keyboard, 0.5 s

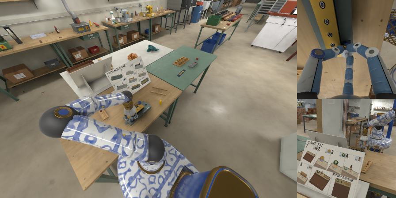R -132 692 395, 0 100 1, 19 1 -98, 16, tips 0 -15 145, 15 0 144, -10 16 145. Base. Camera 760, 0 76 65, 100 0 0

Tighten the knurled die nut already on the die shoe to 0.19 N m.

> x10 thumb -2 -25 14 index 37 -6 23 middle -19 38 25
